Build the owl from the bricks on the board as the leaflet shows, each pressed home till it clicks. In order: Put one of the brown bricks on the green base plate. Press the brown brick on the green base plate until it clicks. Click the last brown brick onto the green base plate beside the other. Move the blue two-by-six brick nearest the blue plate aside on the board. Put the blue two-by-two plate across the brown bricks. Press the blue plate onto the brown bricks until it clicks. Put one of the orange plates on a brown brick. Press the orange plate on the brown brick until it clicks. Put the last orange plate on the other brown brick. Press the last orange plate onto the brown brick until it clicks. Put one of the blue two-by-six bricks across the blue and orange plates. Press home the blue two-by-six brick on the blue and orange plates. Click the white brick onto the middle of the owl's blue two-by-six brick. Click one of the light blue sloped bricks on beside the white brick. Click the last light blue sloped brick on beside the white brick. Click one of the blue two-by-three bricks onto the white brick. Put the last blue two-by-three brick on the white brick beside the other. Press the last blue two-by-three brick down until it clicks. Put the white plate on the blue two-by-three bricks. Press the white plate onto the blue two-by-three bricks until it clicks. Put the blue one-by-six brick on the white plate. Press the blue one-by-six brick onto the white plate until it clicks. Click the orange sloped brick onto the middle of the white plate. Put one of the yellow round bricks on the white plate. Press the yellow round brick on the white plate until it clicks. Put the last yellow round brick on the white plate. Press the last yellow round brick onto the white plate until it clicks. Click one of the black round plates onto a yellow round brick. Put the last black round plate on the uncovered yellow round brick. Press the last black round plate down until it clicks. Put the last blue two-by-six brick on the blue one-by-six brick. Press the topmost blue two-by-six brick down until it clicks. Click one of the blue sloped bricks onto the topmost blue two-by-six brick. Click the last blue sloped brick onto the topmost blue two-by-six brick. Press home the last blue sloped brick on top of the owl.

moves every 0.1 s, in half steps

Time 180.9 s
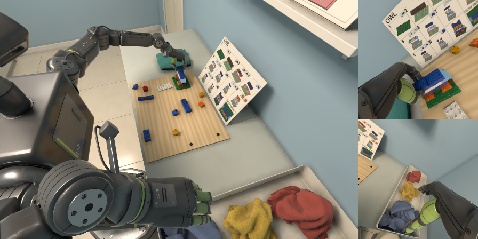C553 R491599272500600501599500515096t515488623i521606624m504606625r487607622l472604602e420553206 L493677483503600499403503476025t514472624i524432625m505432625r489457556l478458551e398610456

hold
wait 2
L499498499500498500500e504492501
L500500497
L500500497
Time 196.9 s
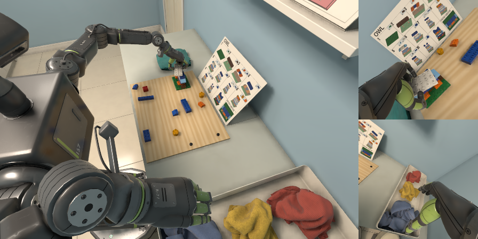C553 R491599272500600501599499515096t515488623i521606624m504606625r487607622l472604602e420553206 L491675477500600501400500494026t517481607i517424607m506455563r490457556l478458551e397608456

L510506502501468499500
L507504502501474499500
L501502501500484500500
hold
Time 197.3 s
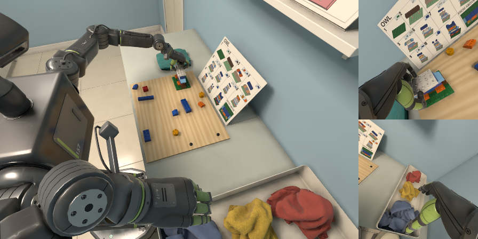C553 R491599272500600501599499515096t515488623i521606624m504606625r487607622l472604602e420553206 L493676478500600501403500476026t517481607i517424607m506455563r490457556l478458551e398608456

L499498499
hold
hold
L496498499492500497500
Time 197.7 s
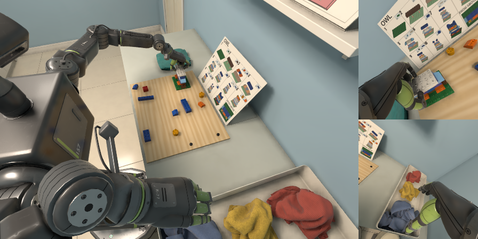C553 R491599272500600501599499515096t515488623i521606624m504606625r487607622l472604602e420553206 L493676478500600501403500475026t517481607i517424607m506455563r490457556l478458551e398608456

L494500500482500495500
L494500503485500495500
L496500501489500497500
L496500499
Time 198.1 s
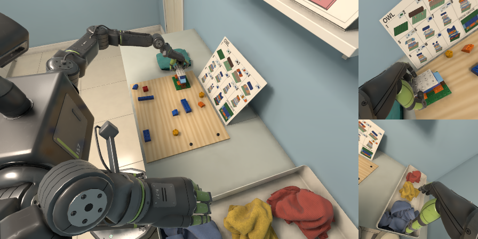C553 R491599272500600501599499515096t515488623i521606624m504606625r487607622l472604602e420553206 L492677478502600491403500475026t517481607i517424607m506455563r490457556l478458551e398609456

L499500496
hold
hold
hold
L499498499499500499500
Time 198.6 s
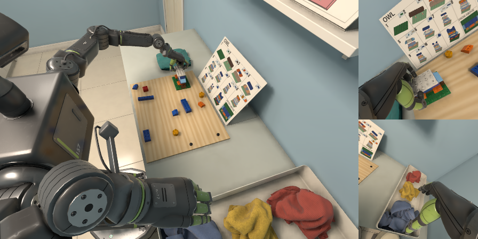C553 R491599272500600501599499515096t515488623i521606624m504606625r487607622l472604602e420553206 L492677478503599489403500475026t517481607i517424607m506455563r490457556l478458551e398609456

L499500499497502497500
L497502497
L497502497
L497502497
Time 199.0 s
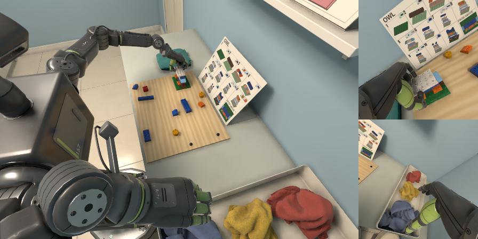C553 R491599272500600501599499515096t515488623i521606624m504606625r487607622l472604602e420553206 L492678478504599488403501476026t517481607i517424607m506455563r490457556l478458551e398609456

L499504499
L499504499499500501500
hold
hold
L500498500500500500500
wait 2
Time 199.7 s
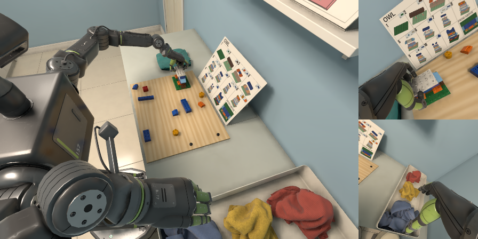C553 R491599272500600501599499515096t515488623i521606624m504606625r487607622l472604602e420553206 L492678478504599487403501476026t517481607i517424607m506455563r490457556l478458551e398610456

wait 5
Lt501489497i501511498
Lt500495499i500505499
L497502497t500501500i500499500
Lt500502500i500498501
Lt499505503i499495505
L497502497t498508510i499490514m500501503r500502502l500501502
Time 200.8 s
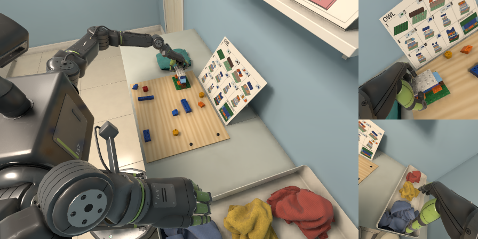C553 R491599272500600501599499515096t515488623i521606624m504606625r487607622l472604602e420553206 L492678478504599487403501476030t517483608i516421609m506455563r490457556l478458551e398610456

Lt499512515i500487517m500501506r500503504l500501503
Lt500511513i500494511m500500506r500502506l501502506
Lt501506507i500498504m500500506l501501503
Lt502502502m500500506
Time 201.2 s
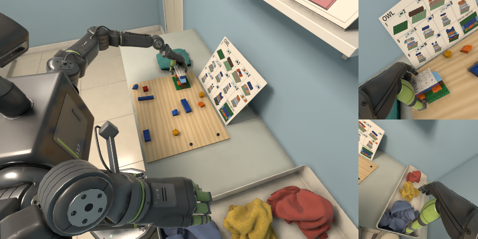C553 R491599272500600501599499515096t515488623i521606624m504606625r487607622l472604602e420553206 L492679478504599487403501476048t516496624i515409626m506456569r490460562l478460556e398610456

Lt500501501r500500502l500500502
Lr500500502
Lt498502500m500500501r500500502
L499484499t499501500r500500502l500500502
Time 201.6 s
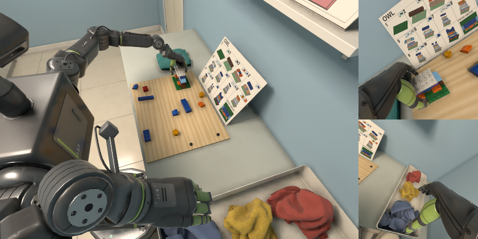C553 R491599272500600501599499515096t515488623i521606624m504606625r487607622l472604602e420553206 L492679478504599487403501476049t516497625i515409626m506456574r490460564l478460557e398610456

L499468499r500500502
L500456500
L501452499501500499500l501501501
L520460500509500495500
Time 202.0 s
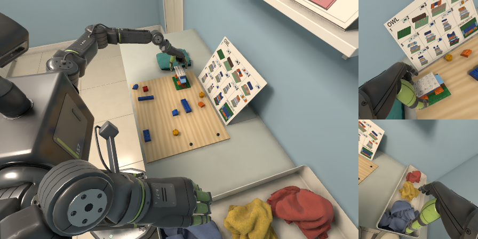C553 R491599272500600501599500515096t515488623i521606624m504606625r487607622l472604602e420553206 L492672478504599488403501476050t515498625i515409626m506456574r490460566l478460559e396608456

L545474504517498486500
L557488504520498483500
L551498504519498485500
L535502502514498489500
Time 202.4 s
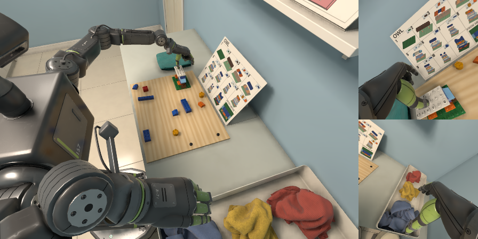C553 R491599272500600501599500515096t515488623i521606624m504606625r487607622l472604602e420553206 L503668480515599501404514476050t515498625i515409626m506456574r490460566l479461560e401609456

hold
L500496497
hold
hold
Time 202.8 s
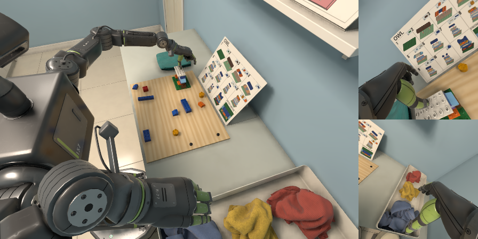C553 R491599272500600501599499515096t515488623i521606624m504606625r487607622l472604602e420553206 L505668480517599504405517476050t515498625i515409626m506456574r490460566l479461560e402610455

L499502501
L500512500
L500520500
L499522499
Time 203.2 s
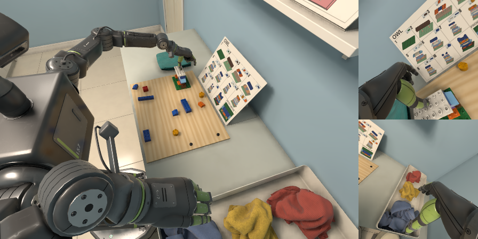C553 R491599272500600501599499515096t515488623i521606624m504606625r487607622l472604602e420553206 L506670480517598504405517476051t515499624i515409626m506456574r490460566l479461560e403611455

L497524497
L497532497t500499500
L497538500
L499544501t501499500
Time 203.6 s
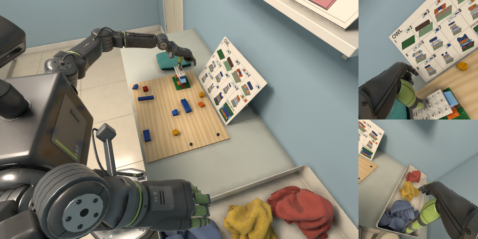C553 R490599271501600501599499515096t515488623i521606624m504606625r487607622l472604602e420553206 L505671480517599504405517475050t514498624i515409626m506456574r490460566l479461560e404612455

L499548501
L497556500t502499501
L499558501t502499501
Lt503499501
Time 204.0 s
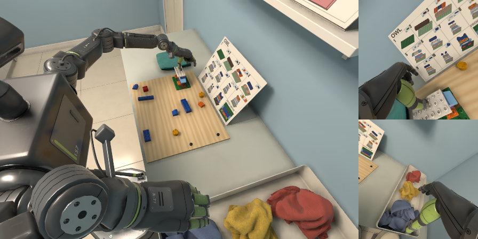C553 R490599271501600501599499515096t515488623i521606624m504606625r487607622l472604602e420553206 L505672480516599503404516475050t513498624i515409626m506456574r490460566l479461560e405612455

L499540501
L497518503
L499504501t504500502
L500496500t503501501
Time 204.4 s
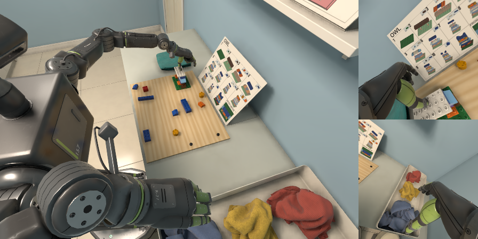C553 R491599272500600501599499515096t515488623i521606624m504606625r487607622l472604602e420553206 L505672480514599503404515476049t515497625i515409626m506456574r490460566l479461560e404612455

L499490499
L497482497
L497480497
Lt499500500
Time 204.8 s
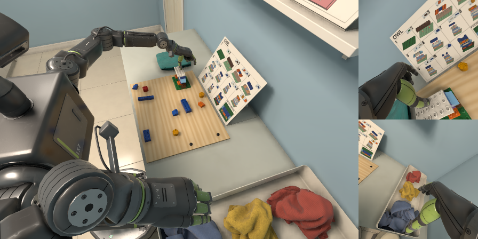C553 R491599272500600501599500515096t515488623i521606624m504606625r487607622l472604602e420553206 L505669480516599504404517476049t517497625i515409626m506456574r490460566l479461560e402611455

Lt498500499
hold
Lt499501500i500499500
L494492497500502500500t500496497i500507491
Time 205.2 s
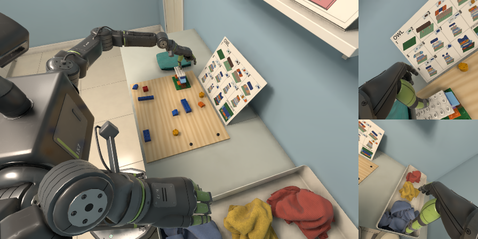C553 R491599272500600501599500515096t515488623i521606624m504606625r487607622l472604602e420553206 L505669480517599504405517476050t515498624i515409626m506456574r490460566l479461560e402611455

L490484493500506500500t501490490i500510486
L479484487500516500500t501488483i501511483
L468490481500528503500t500491486i501510490
L455496474500534503500t500491492i501510496
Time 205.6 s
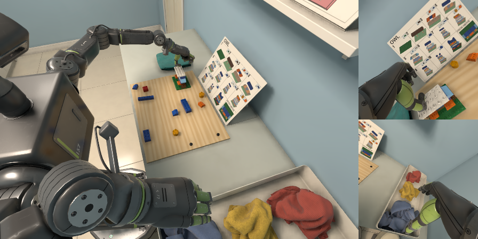C553 R491599272500600501599500515096t515488623i521606624m504606625r487607622l472604602e420553206 L500667477516599502402516491028t516484608i516425608m506456574r490460566l479461560e398609456

L447500468500538503500t501490497
L441504465500538503500t501495499i501505500
L439508462501538504500i501504500
L436510462501538504500
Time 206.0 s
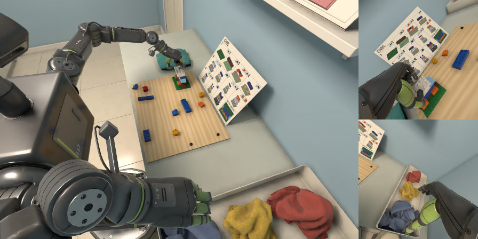C553 R491599272500600501599500515096t515488623i521606624m504606625r487607622l472604602e420553206 L487669469513599498403513519017t517477607i518432608m506456574r490460566l479461560e390606457

L436512462500538506500t500498500i500502500
L437514461500538506500t500496500
L437514461501538504500t500500499
L437516461501538504500t500498499i500504499m500500499r500500499l500500499
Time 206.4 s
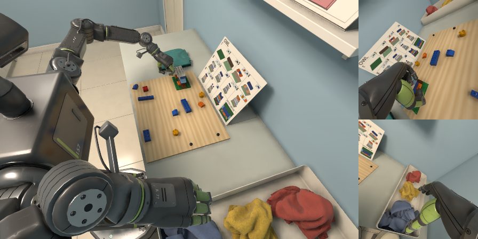C553 R491599272500600501599500515096t515488623i521606624m504606625r487607622l472604602e420553206 L473672461509600496412510546015t517475606i517433608m506456574r490460566l479461560e383601456

L439518462500538503500t500499500i500501500m500500501r500501500l500500499
L439520462503538503500t500498500i500502499m500500499r500500499
L439522462503538503500i500498500m500500501r500500501l500500501
L440524463501538504500
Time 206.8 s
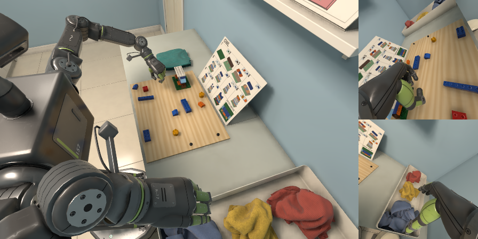C553 R491599272500600501599499515096t515488623i521606624m504606625r487607622l472604602e420553206 L459677453505600495428507569012t517473606i518434607m506457574r490460566l479461559e379597456

L441528465503538503500
L444530465503538503500
L447530465503538503500
L454532469503538503500
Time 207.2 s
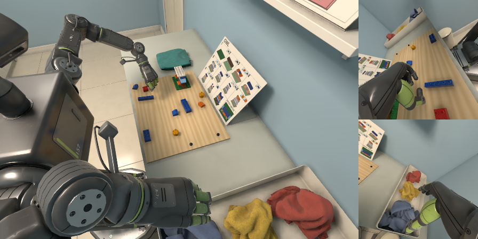C553 R491599272500600501599499515096t515488623i521606624m504606625r487607622l472604602e420553206 L449683446503600496448504585013t517473606i518433608m506457575r490460566l479461560e377596456

L459532475503538503500
L471530481504538501500
L482528487504538501500
L489526491504532501500
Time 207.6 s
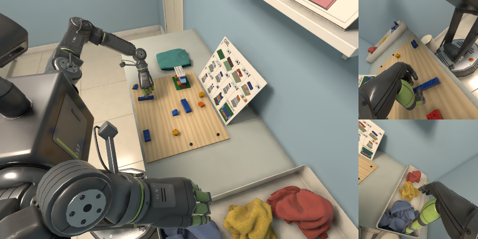C553 R491599272500600501599499515096t515488623i521606624m504606625r487607622l472604602e420553206 L441691442501600499478501598013t517473606i518433608m506457575r490460566l479461560e380600456

L494520494503524500500
L497510497501514501500
hold
L501498499
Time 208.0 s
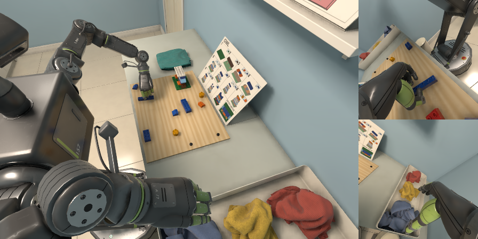C553 R491599272500600501599499515096t515488623i521606624m504606625r487607622l472604602e420553206 L441693442500600500487500599013t517473606i518433608m506457575r490460566l479461560e382602456

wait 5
L501500499
hold
hold
L499498499
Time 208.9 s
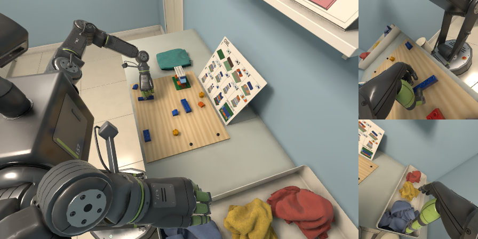C553 R491599272500600501599499515096t515488623i521606624m504606625r487607622l472604602e420553206 L441694442500600500487500599013t517473606i518433608m506457575r490460566l479461560e383603456

L499506499
L499516499501500499500
L499522499
L499520499
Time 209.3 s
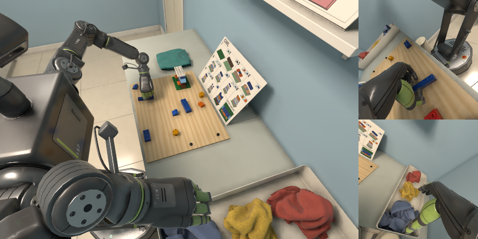C553 R491599272500600501599499515096t515488623i521606624m504606625r487607622l472604602e420553206 L441696442500600500487500599013t517473606i518433608m506457575r490460566l479461560e384604456

L499514499
L499508499
L499504499
hold
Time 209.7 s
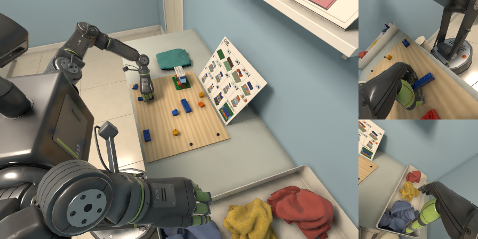C553 R491599272500600501599499515096t515488623i521606624m504606625r487607622l472604602e420553206 L441699442500600500487500599013t517473606i518433608m506457575r490460566l478461560e384605456

hold
hold
Lt500496500i500505500
hold
Lt500496500i500505500
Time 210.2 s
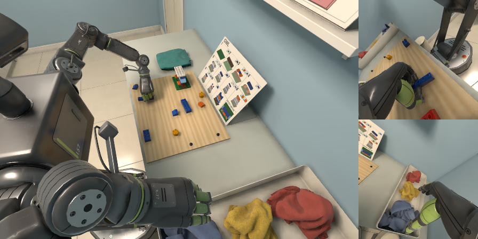C553 R491599272500600501599499515096t515488623i521606624m504606625r487607622l472604602e420553206 L441700442500600500487500599007t517470606i518437608m506457574r490460566l479461560e384605456

Li501505500
Lt500498500i500505500
Lt500498500i500505500
Lt501496498i501505497m500500499r500500498l500500499
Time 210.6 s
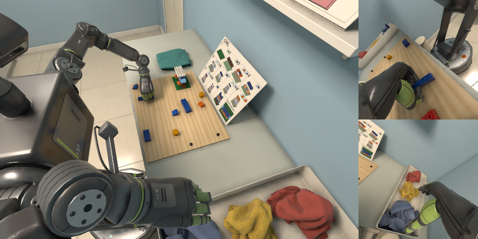C553 R491599272500600501599499515096t515488623i521606624m504606625r487607622l472604602e420553206 L441699442500600500487500599004t517468606i518441609m506457574r490460566l478461560e384605456

Lt502490495i503511493m500500497r500500497l501500497
Lt502484491i503515489r500500497
Lm500500497r500500497l501499497
Lt501483491i501517489m500500497r500500497
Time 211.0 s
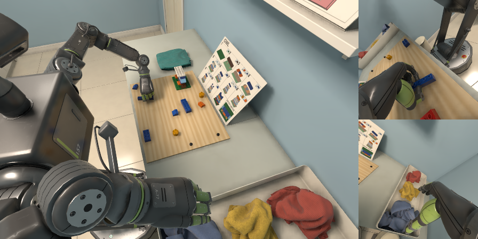C553 R491599272500600501599499515096t515488623i521606624m504606625r487607622l472604602e420553206 L441699442500600501487500599003t518467606i521441608m506457571r490460563l479461557e384605456

Lt502483491i501518489m500500497r500500497l500500498
L501490499m500500497r500500497l500500498
L501478499m500500497l500500498
L503468500500494500500m500500497r500499497l500499498
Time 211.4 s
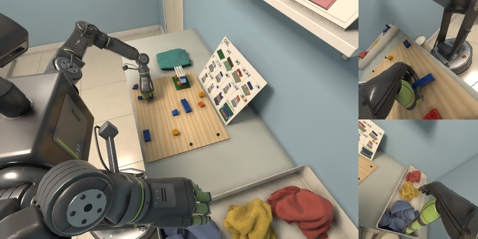C553 R491599272500600501599499515096t515488623i521606624m504606625r487607622l472604602e420553206 L441697442500600501486500599003t517467606i519441609m506457567r490460559l479460554e384604456

L504462501500482500500
L513456507500472500500m500500497l500499498
L521452513500468500500m500499498r500499498
L529452519500466500500
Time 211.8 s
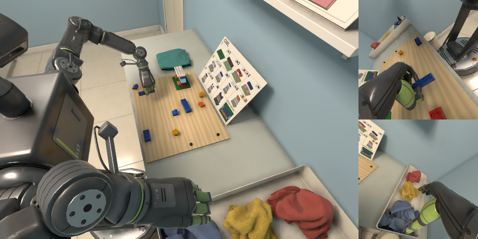C553 R491599272500600501599499515096t515488623i521606624m504606625r487607622l472604602e420553206 L445687444500600501466499594003t517467606i519441609m506456564r490459557l478459552e380599456

L538456525500464500500
L543460528500464500500m500499499r499498499l500499499
L548464529500464500500
L549468531500464500500
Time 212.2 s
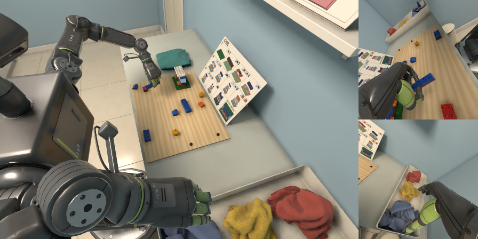C553 R491599272500600501599499515096t515488623i521606624m504606625r487607622l472604602e420553206 L453680450500600500444500583004t517467606i519441609m506455563r490457556l478458551e379597456

L550472532500464500500
L552474534501464499500
L552476534501464499500
L552478534500464500500
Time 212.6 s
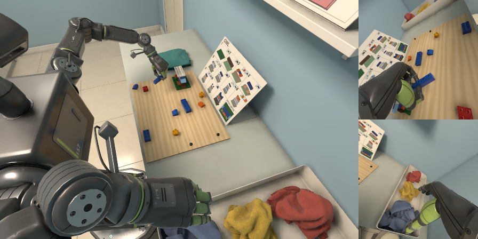C553 R491599272500600501599499515096t515488623i521606624m504606625r487607622l472604602e420553206 L466674458500600500421500562004t517467606i519441609m506455563r490457556l478458551e381600456

L552482534500464500500
L553482535501464499500
L555484534501464499500
L555486534501464499500
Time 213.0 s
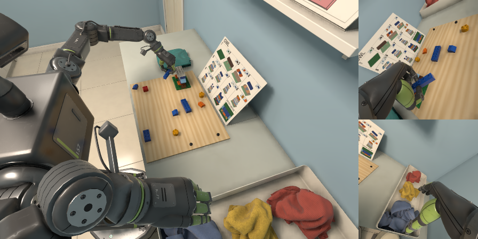C553 R491599272500600501599499515096t515488623i521606624m504606625r487607622l472604602e420553206 L478671466500600500407500538004t517467606i519441609m506455563r490457556l478458551e387604457

L552490534500464500500
L550492532500464500500
L548494529501464499500
L542496526501464499500
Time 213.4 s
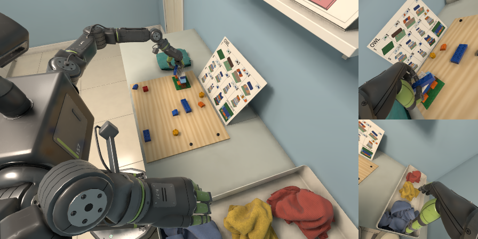C553 R491599272500600501599499515096t515488623i521606624m504606625r487607622l472604602e420553206 L489670474500600500401500511004t517467606i519441609m506455563r490457556l478458551e394609456

L536498523501464499500
L531500520501464499500
L524504516500464500500
L517506509500470500500
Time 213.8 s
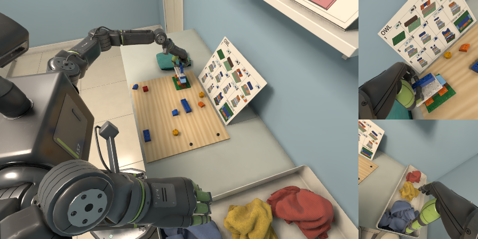C553 R491599272500600501599499515096t515488623i521606624m504606625r487607622l472604602e420553206 L495671478500600500401500484004t517467606i519441609m506455563r490457556l478458551e399611456

L510508504501478499500
L504506501501486499500
hold
hold
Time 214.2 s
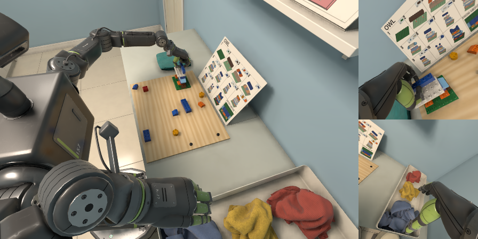C553 R491599272500600501599500515096t515488623i521606624m504606625r487607622l472604602e420553206 L497672479501600500403501476004t517467606i519441609m506455563r490457556l478458551e401612455

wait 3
L496496499
hold
L496496499
hold
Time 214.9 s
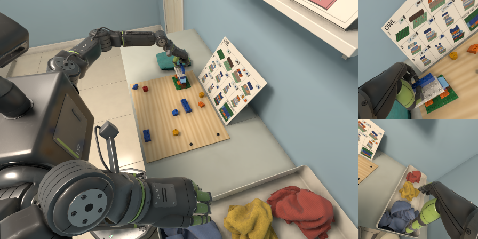C553 R491599272500600501599500515096t515488623i521606624m504606625r487607622l472604602e420553206 L496672479501600501403501476004t517467606i519441609m506455563r490457556l478458551e400612455

hold
L499500496499498499500
L499502496499496496500
L499504496
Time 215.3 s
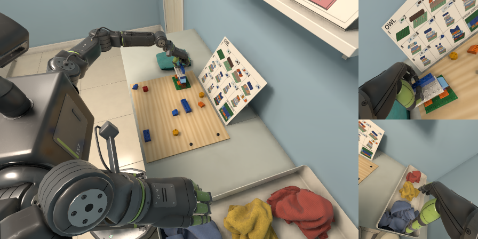C553 R491599272500600501599500515096t515488623i521606624m504606625r487607622l472604602e420553206 L496673479502600500403502474004t517467606i519441609m506455563r490457556l478458551e399612455

L499502496500498497500
L500502497
hold
hold
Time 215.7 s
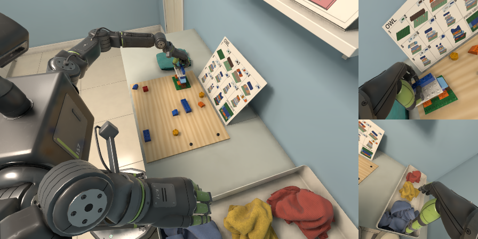C553 R491599272500600501599500515096t515488623i521606624m504606625r487607622l472604602e420553206 L496674479503600500404503473004t517467606i519441609m506455563r490457556l478458551e399612455

hold
hold
hold
L500498497
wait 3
L499496499499500499500
L497498500500502497500
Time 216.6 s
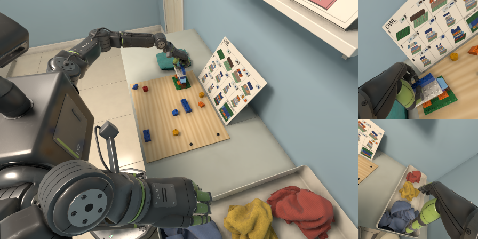C553 R491599272500600501599500515096t515488623i521606624m504606625r487607622l472604602e420553206 L497674478504600499404504474004t517467606i519441609m506455563r490457556l478458551e399612455

L497500500
L499502499500500500500
L500506497
L499510499t504483491i504518487
